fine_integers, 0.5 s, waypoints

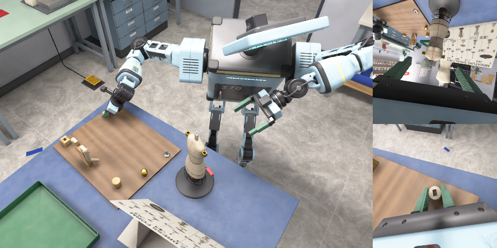R 212 -686 32, 1 -64 -76, -100 -2 0, 28. L 449 -19 333, 40 -79 -47, 89 45 -1, 110. Base. Camera 1129 -148 1092, -64 -8 -76, -12 99 0
21166,-68632,3192,18359,-17981,6678,2822,44896,-1907,33281,11117,18181,-6765,11000,0,0,0

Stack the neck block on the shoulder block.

23802,-66524,11559,19566,-16991,7146,2232,44919,-1885,33261,11140,18179,-6780,11000,1,-5,0
